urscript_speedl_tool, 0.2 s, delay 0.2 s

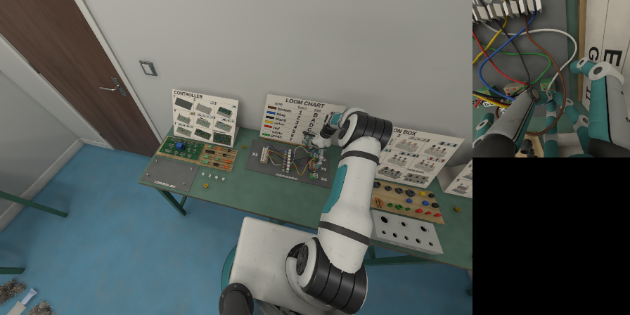R 475 846 608, 0 100 1, 97 0 23, 3, tips 0 -3 144, 59 -19 147, 7 9 147, -8 11 148, -110 -35 131. Base. Camera 1760, 0 83 55, 100 0 0

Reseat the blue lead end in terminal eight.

speedl(in_tool([-0.006, -0.004, 0.002, 0.00, 0.00, 0.00]), a=5)
rq_move(255)
set_thumb([0.000, 0.000, 0.000])
set_index([0.000, 0.000, 0.000])
set_middle([0.000, 0.000, 0.000])
set_ring([0.000, 0.000, 0.000])
set_little([0.000, 0.000, 0.000])
set_base([0.000, 0.000, 0.00])
